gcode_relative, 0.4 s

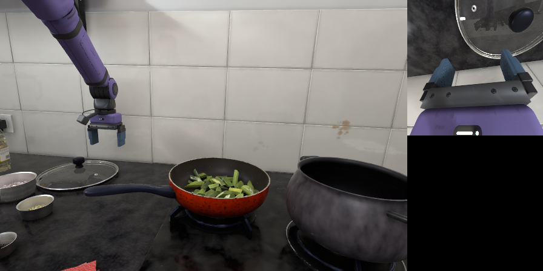R 946 -33 120, 0 0 -100, 0 100 0, 94. Camera 215 -476 339, 97 12 -23, 13 -99 3

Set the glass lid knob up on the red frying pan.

G91 G1 X-20.5 Y56.7 Z-20.5
